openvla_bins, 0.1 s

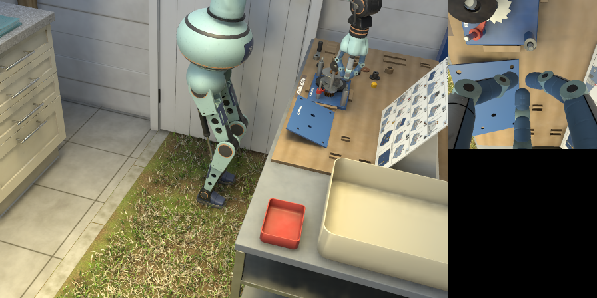R 423 -255 1678, -8 79 61, 69 49 -54, 11, tips 0 -14 147, 11 7 147, -12 7 146. Base. Camera 1755, 8 -80 -59

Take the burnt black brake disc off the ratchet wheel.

127 123 131 141 128 129 97 128 128 128 128 128 128 128 128 128 128 128 128
